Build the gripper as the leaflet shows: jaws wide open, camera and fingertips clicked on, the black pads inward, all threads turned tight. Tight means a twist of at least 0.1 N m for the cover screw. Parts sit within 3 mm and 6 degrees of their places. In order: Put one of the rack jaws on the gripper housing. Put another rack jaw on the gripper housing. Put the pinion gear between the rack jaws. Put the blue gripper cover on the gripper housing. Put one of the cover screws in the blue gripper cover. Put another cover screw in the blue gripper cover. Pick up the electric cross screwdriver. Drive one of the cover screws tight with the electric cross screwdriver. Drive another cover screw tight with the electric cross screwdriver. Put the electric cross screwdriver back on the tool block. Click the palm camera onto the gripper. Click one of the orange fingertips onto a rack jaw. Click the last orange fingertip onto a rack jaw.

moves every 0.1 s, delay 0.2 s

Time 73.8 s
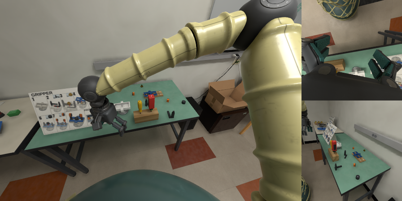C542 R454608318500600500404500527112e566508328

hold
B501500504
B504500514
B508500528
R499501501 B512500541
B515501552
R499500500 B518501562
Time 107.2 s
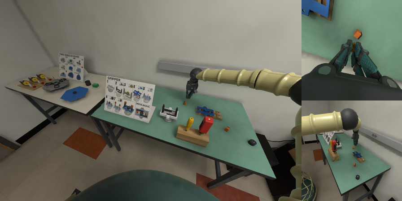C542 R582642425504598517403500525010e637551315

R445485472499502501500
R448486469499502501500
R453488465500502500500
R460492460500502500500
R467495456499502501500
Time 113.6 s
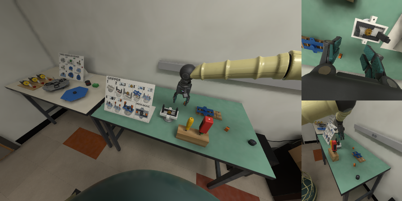C542 R556621384505599512409499541066e640528302

R553522511497498500500
R552524510497498500500
R552524510497499500500
R550523510498499501500
R547521509498499501500
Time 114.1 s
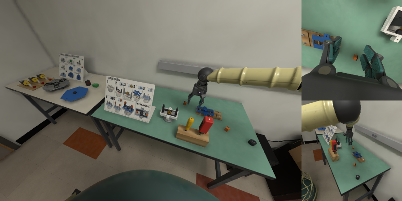C542 R585631389502600506407500538066e653538294

R541518508498499500500
R534515507
R526513505499500500500
R519512503499500500500
R513511503
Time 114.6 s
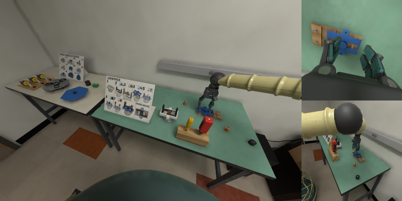C542 R609642394500600502407499536066e658547290

R509510502
R504509501
R502506501
R500503501
hold
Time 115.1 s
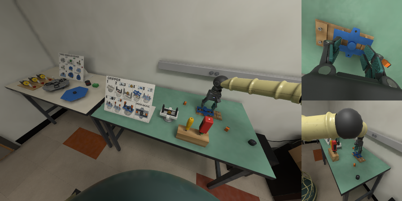C542 R617648395500600501407499536066e660551290

hold
R499502500499499500500
R499505500
R499508500500500500500
R499510500e501507501
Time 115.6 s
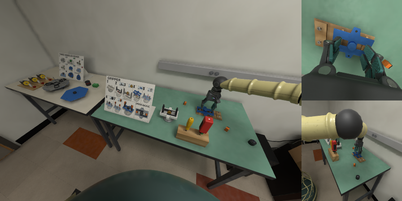C542 R617650396500600500406500535066e659552291

R499511500e501509502
R499511500
R499508500
R499505500
hold
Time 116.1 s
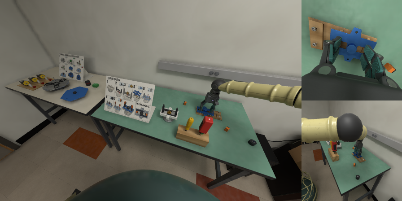C542 R616655396500600500406500535066e659555292

hold
R500499500500500500460
R500499500500500500460
R499500500500500500460
R499500499500500500460
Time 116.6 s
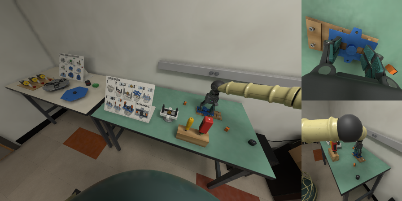C542 R616657396500600500406500535061e659556292

hold
hold
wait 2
R500498500
R500496500
R499493500
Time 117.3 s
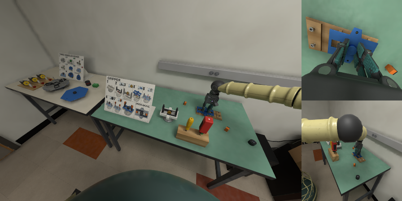C542 R616657396500600500406500535025e659556292

R498490500
R494486499
R488481498
R478476496
R468474494
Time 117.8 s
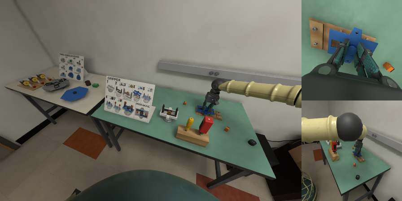C542 R615653395500600500406500535025e659554291

R460471492
R453468491
R449467491
R448467490
R448468490
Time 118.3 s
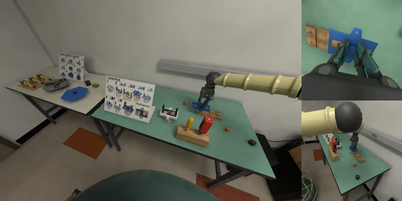C542 R598638392500600501406500535025e656545293

R449470490
R447475490
R445482490
R443490489
R443496489
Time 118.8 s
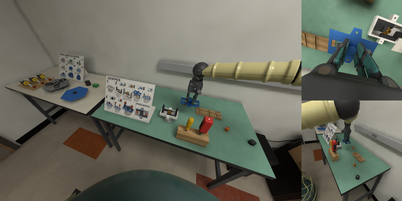C542 R570622387500600500406500535024e646533299

R448502490
R457505492
R470510494
R481514496
R491516498
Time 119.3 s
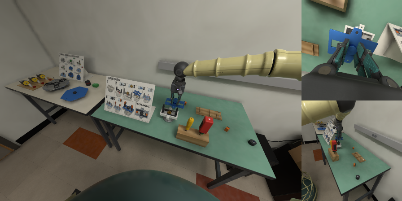C542 R542621381501600500406500535024e632528310

R497514500
R500509500
R501505500
R500503500
R500501500
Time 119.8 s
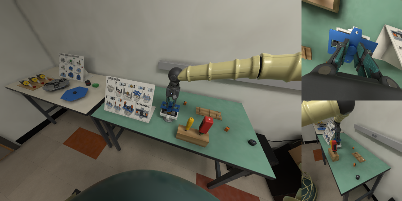C542 R536628380500600500406500535024e628531314

hold
hold
R500500500
R499503500
R499504500
R500503500
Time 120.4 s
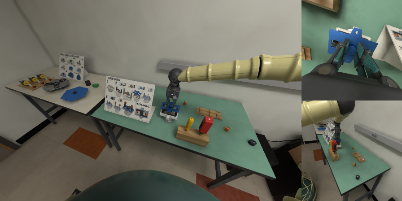C542 R536629380500600500406500535024e629531315

R500502500
R500502500
R500502500
R500502500
R500503500
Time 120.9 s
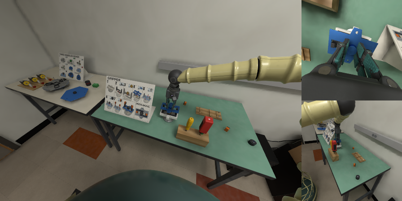C542 R536631381500600500406500535024e629532315

R499504500
R499505500
R500505500
R500505500
R500505499
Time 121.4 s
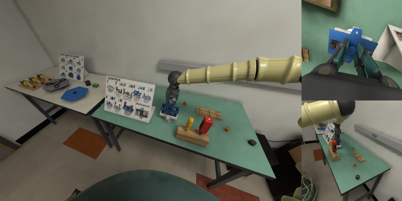C542 R536633381500600500406500535024e628533316

R500505499
R500505500
R499505500
R499505500
R499505500
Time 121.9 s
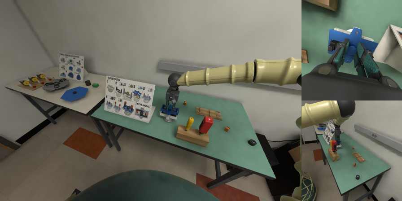C542 R537636381500600500406500535024e628535316

R500505500
R500505500
R500505500
R500505500
R500505500
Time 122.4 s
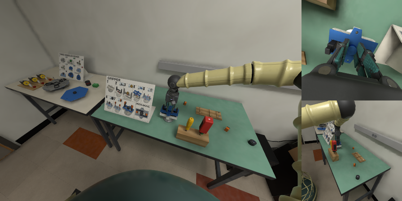C542 R536639381500600500406500535024e628536317

R500505500
R499505499
R499505499
R500503500
R500502500
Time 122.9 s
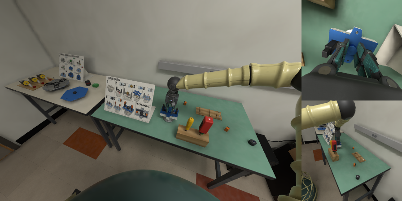C542 R536642381500600500407500535024e628538318

hold
hold
R500500500
hold
hold
hold
R499500500500500500517
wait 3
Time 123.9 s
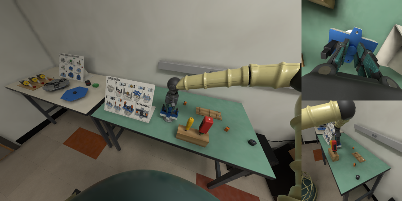C542 R536643381500600500406500535026e628538318

R500498500
R500495500
R500489499
R500480499
R501472500500501500500
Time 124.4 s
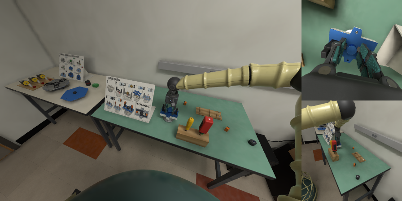C542 R536642381500600500406500535042e628538318

R504467500500503500500
R511466500500508500488
R521468500500515500500
R529471499500521500500
R538475499500528500500
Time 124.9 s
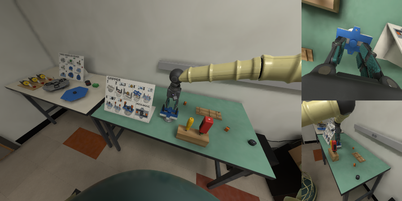C542 R539627380500600500409500541035e630530313

R544480498499532500500
R546488498499533500500
R547497499500534500500
R547506499500534499500
R547513498500534499500
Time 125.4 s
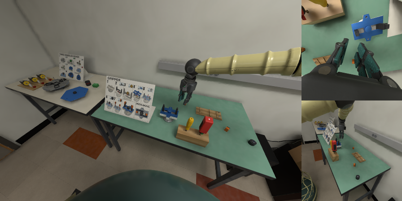C542 R560615380500600500442500581030e641523298

R547519498500534500500
R547521498500534500500
R547522498500534499500
R547522499500533499500
R546522498500533500500
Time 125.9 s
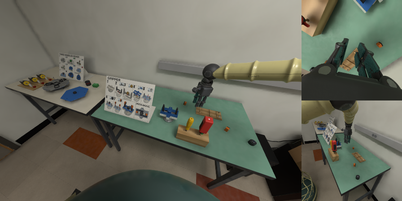C542 R586623379500600500503500600030e651525286

R547522498500534500500
R547522498500534499500
R546521498500533499500
R544520499500532499500
R542519498500531500500
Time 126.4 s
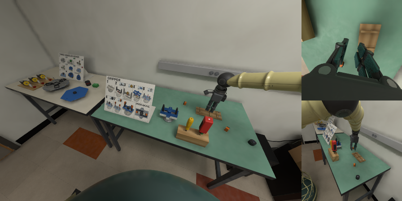C542 R609634378500600500558501582030e659530278

R537517499501527500500
R531515499501522499500
R524513499500518499500
R519512499500514499500
R514511499500510499500
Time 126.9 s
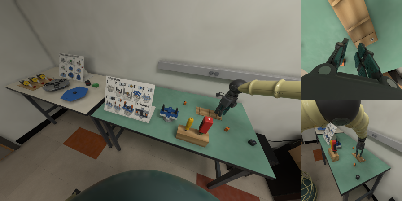C542 R632645377499600500593501538030e663534274

R509510499500507500500
R504509500500504500500
R501507500
hold
hold
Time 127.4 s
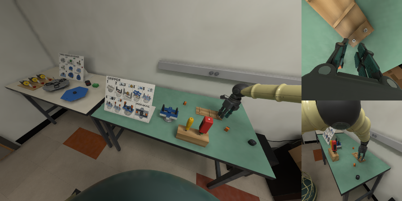C542 R640651377499600499599501517030e664537274

hold
hold
R500502500
R500504500
R500506500
R500508499
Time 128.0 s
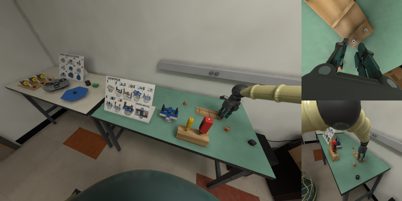C542 R640653377500600500599500517030e664538274

R500509499
R499508499
R499505500
R499503500
hold
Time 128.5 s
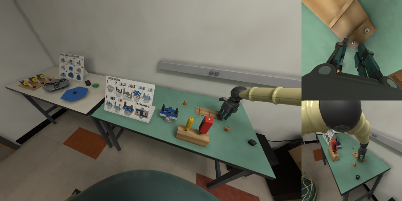C542 R641657376500600499599500517030e664539275

hold
R500499500500500500479
hold
hold
hold
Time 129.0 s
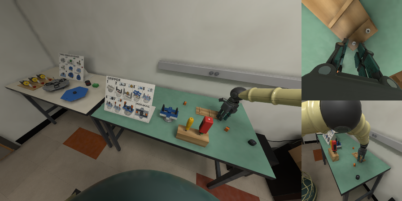C542 R641658376500600499599500517027e664540276

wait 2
R499498500
R499496500
R499493500
R499490500
R494486499
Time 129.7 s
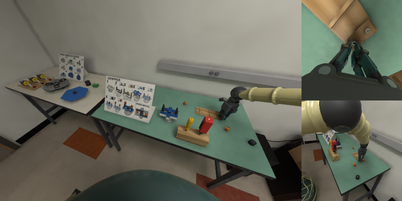C542 R641657376500600499599500517010e664539275

R487483498500501500495
R477479498500502500495
R467475497500502500495
R456473496499502500500
R449471495499503500500
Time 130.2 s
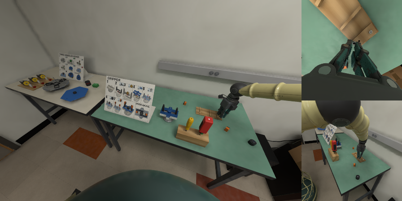C542 R633648376500600500599500515010e663535274

R446470494500503500500
R446469494500503501500
R446469494499503501500
R447470495499504501500
R446470495500504501500
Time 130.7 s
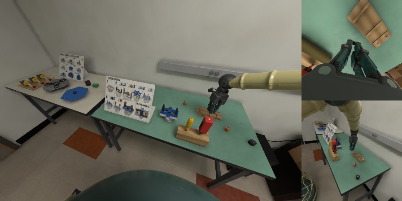C542 R606632373500600500600500509010e656522277

R445471494500503500500
R444475494499503500500
R443481495499503501500
R442488494500503501500
R441493494500503501500
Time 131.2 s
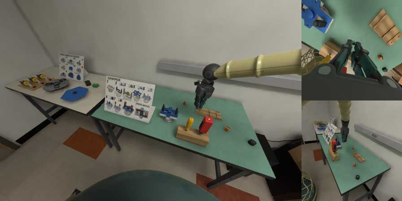C542 R576618370500600499600500503010e643509283

R439497494500503501500
R439501494500503501500
R446508495500503501500
R455516495500504501500e465495524
R468528496500503501500
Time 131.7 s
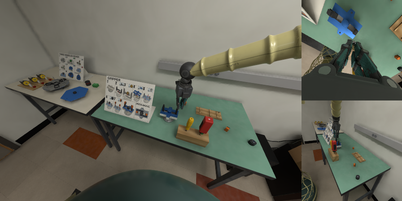C542 R544616366500600499600500497010e624500295

R480537498500503501500
R491540500
R498537500500502501500
R500526500
R500516500501500500500
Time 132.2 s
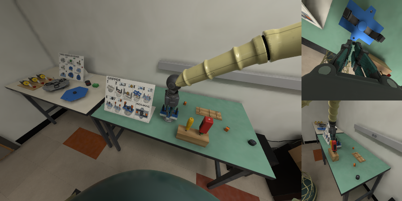C542 R532631365500600498600500492010e610503308

R500506500
R500502499
hold
hold
hold
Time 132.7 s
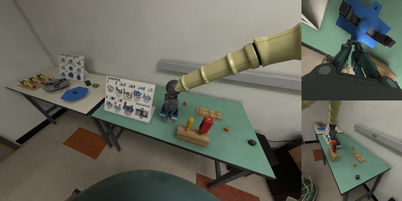C542 R532639365499600499600501491010e609506312

R500502500
R501504499
R501505499
R500504500
R499503500
R500503500
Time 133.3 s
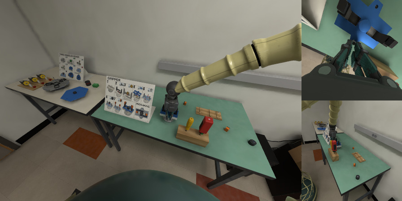C542 R532641365499600499600501491010e609506312

R500503499
R500502499
R500502500
R499502500
R499502500
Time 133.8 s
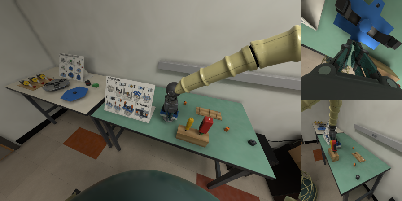C542 R532642365499600499600501491010e608507313

R500503500
hold
R500502499
hold
hold
R500500500500500500500
